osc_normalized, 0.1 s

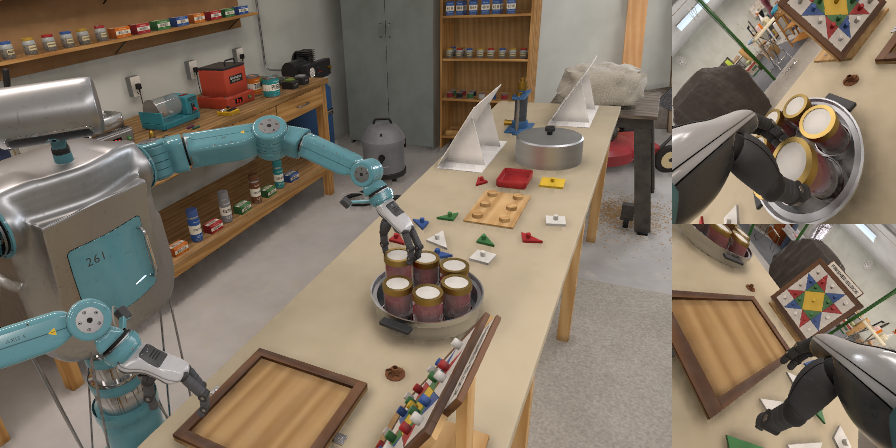R 500 -200 133, 0 0 -100, 94 34 0, 79, tips 15 0 124, 24 94 125, 7 94 125. L 657 428 141, 0 1 -100, -97 25 0, 66, tips 16 -5 124, 24 -86 125, 7 -86 125. Base. Camera 1144 -660 818, -47 77 -44, 87 49 -8

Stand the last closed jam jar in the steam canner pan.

[0.000, 0.000, 0.000, 0.000, 0.000, 0.000, -0.64, 0.000, 0.000, 0.000, 0.000, 0.000, 0.000, 0.000, 0.000, 0.000, -0.004, -0.003, -0.013, 0.000, 0.000, 0.000, -0.05, 0.000, 0.000, 0.000, 0.000, 0.000, 0.000, 0.000, 0.000, 0.000, 0.000, 0.000, 0.000]
